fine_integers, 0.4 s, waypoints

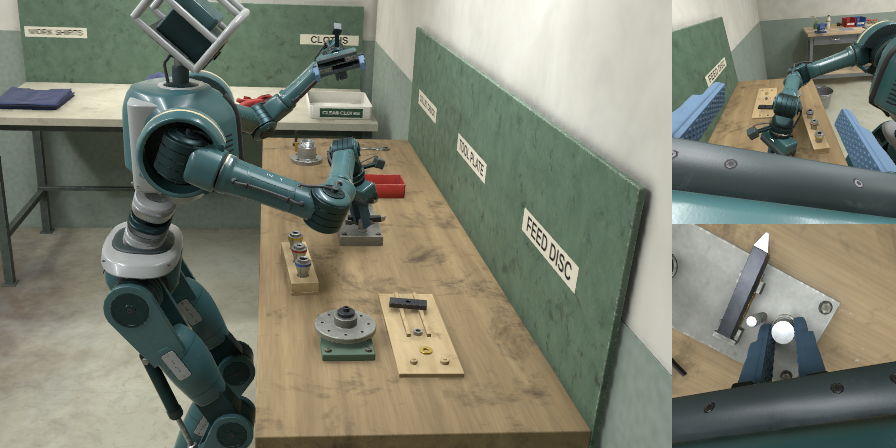R 464 78 55, 27 21 -94, 64 -77 1, 20. L 412 270 399, -2 -100 -7, -96 4 -28, 110. Base. Camera 215 -1731 758, 9 93 -36, 100 -9 4
46372,7762,5475,-28149,-10162,-4984,2047,41192,27006,39881,10806,-14862,13614,11000,0,0,0

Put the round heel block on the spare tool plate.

46336,7743,5145,-28150,-10151,-4981,1068,41181,27026,39907,10803,-14862,13617,11000,8,0,-1
